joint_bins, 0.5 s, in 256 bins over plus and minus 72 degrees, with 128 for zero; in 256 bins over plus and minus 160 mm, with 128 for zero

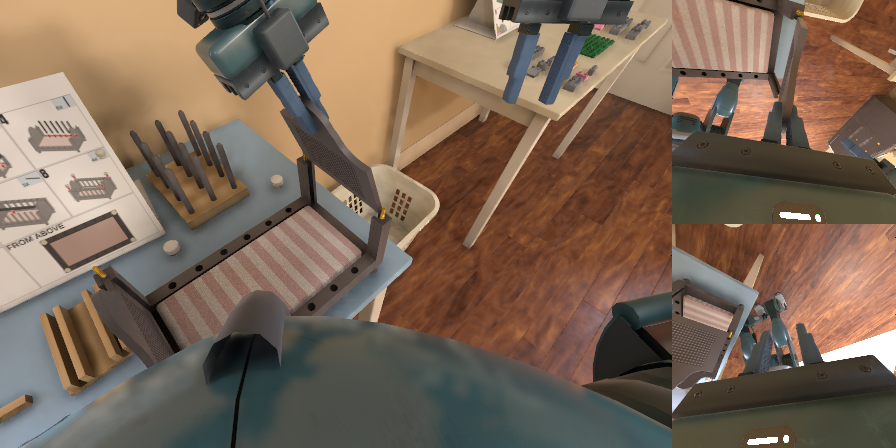R joints 116 60 -99 93 -65 112 -128, 409 -327 300, -24 6 -97, -25 -97 0, 35. L joints 117 19 -100 94 -54 65 -83, 419 -56 295, -5 -41 -91, 48 -81 34, 8. Torso joints 322. Base. Head -12 52. Camera 103 -16 503, 60 -13 -79, -21 -98 0

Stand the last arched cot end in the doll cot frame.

128 128 128 128 128 128 128 80 126 128 127 130 126 126 128 0 128 128 128 128 128 128
